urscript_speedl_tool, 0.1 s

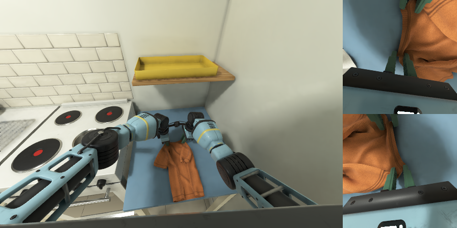R 78 628 473, -28 96 0, -16 -5 99, 18. L -27 628 454, 15 99 5, 15 2 -99, 18. Base. Head -3 40. Camera 1448, 0 64 76, 100 0 0

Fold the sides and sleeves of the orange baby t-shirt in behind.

speedl(in_tool([0.008, 0.002, -0.034, 0.00, 0.00, 0.00]), a=5) # right
rq_move(202) # right
speedl(in_tool([0.003, 0.000, -0.037, 0.00, 0.00, 0.00]), a=5) # left
rq_move(204) # left
set_base([0.000, 0.000, 0.00])
set_head([0.00, 0.00])
